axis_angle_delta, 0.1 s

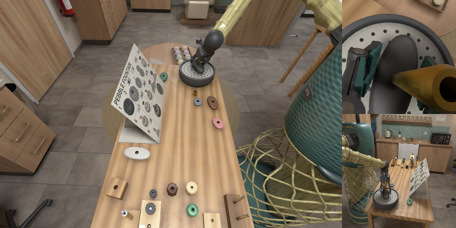R 623 -371 907, 32 -44 -84, -80 -60 1, 58. Base. Camera 504 504 1458, 20 -60 -78, -95 -33 1

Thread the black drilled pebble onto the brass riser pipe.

position: 0.0 0.0 0.0; gripper: 7.3
